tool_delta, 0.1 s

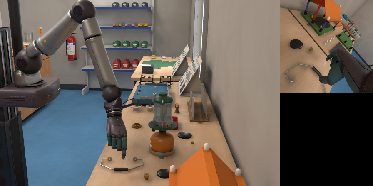R -72 545 1113, 1 100 -1, 22 -1 -97, 39, tips 15 10 124, 15 84 126, 6 43 74, -10 40 66, -21 39 60. Base. Camera 632, 0 27 96, 100 0 0

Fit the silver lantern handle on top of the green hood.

R500496505501499525499t500500500i500500500m500500500r500500500l501500499 B500500500
